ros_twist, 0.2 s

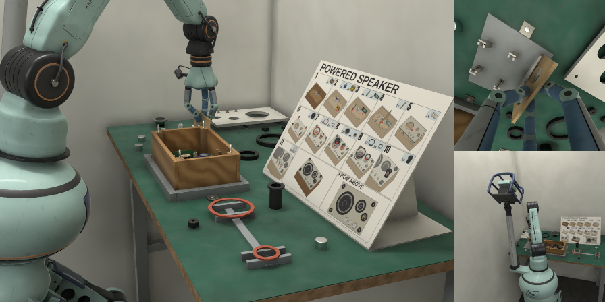R 402 228 64, 0 0 -100, 100 0 0, 15, tips 0 -7 146, 17 11 147, -16 11 147. Base. Camera -62 -1243 481, 33 89 -32, 94 -34 0

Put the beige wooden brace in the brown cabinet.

twist: {linear: {x: -0.002, y: -0.001, z: 0.021}, angular: {x: 0.00, y: 0.00, z: 0.00}}
gripper: {position: 0.000}
thumb: {thumb_x: 0.000, thumb_y: 0.000, thumb_z: 0.000}
index: {index_x: 0.000, index_y: -0.005, index_z: 0.000}
middle: {middle_x: 0.001, middle_y: -0.008, middle_z: -0.001}
cmd_vel: {linear: {x: 0.000, y: 0.000}, angular: {z: 0.00}}
